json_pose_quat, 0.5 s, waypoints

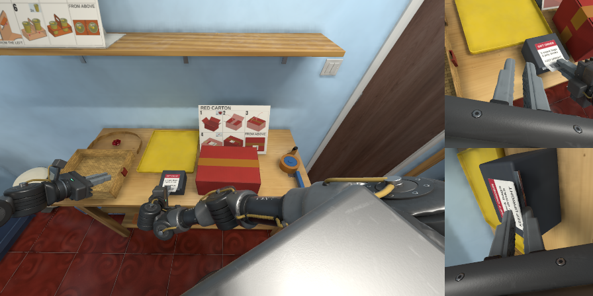R 586 10 93, 71 -39 -59, -52 28 -81, 11. L 640 197 269, 44 -69 -57, -85 -53 0, 12. Base. Head -28 48. Camera 119 -36 823, 59 -31 -74, -47 -88 0
{"right": {"position": [0.586, 0.010, 0.093], "rotation": [0.232, -0.456, 0.765, -0.391], "gripper": 0.011}, "left": {"position": [0.640, 0.197, 0.269], "rotation": [0.223, 0.777, -0.429, 0.404], "gripper": 0.012}, "base": [0.000, 0.000, 0.000], "head": [-0.487, 0.836]}

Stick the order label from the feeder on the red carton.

{"right": {"gripper": 0.003}}
